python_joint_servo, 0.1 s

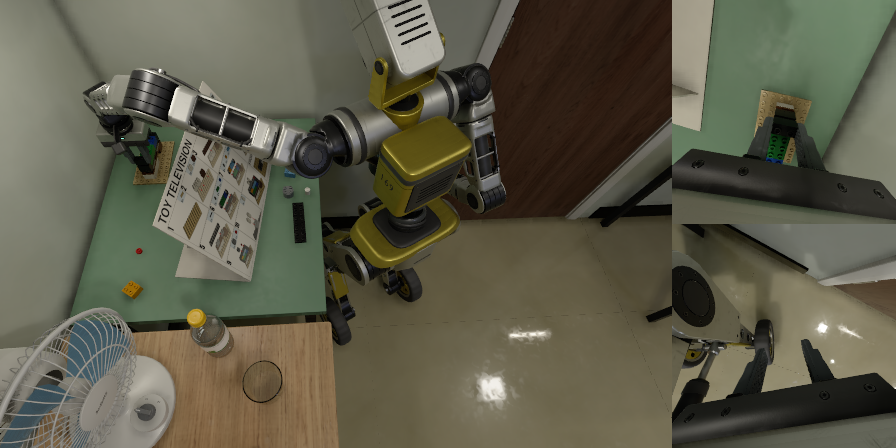R joints -44 0 9 101 8 -58 -21, 85 -271 453, 0 0 -100, 18 -98 0, 48. L joints -40 131 -6 74 -36 57 134, 426 539 847, 1 -1 -100, 45 89 0, 30. Torso joints 308. Base. Camera -423 468 1677, 42 -30 -86, -52 -85 4
right.servo_j([-0.764, -0.002, 0.163, 1.757, 0.132, -1.006, -0.373])
right.gripper.move(0.048)
left.servo_j([-0.697, 2.287, -0.109, 1.296, -0.626, 0.994, 2.336])
left.gripper.move(0.030)
torso.move(0.308)
base.move(0.000, 0.000, 0.000)

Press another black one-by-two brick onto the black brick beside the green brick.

right.servo_j([-0.764, -0.002, 0.163, 1.757, 0.131, -1.007, -0.373])
left.servo_j([-0.709, 2.283, -0.106, 1.295, -0.626, 0.983, 2.334])
left.gripper.move(0.000)
